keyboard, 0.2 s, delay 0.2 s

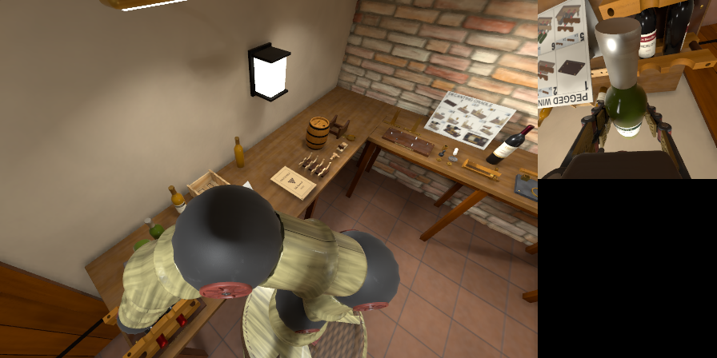R -394 742 238, -40 72 57, -78 6 -62, 57. Base. Camera 1862, 0 76 65, 100 0 0

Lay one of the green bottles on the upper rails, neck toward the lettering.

> a8 f29 s12 q2 x9
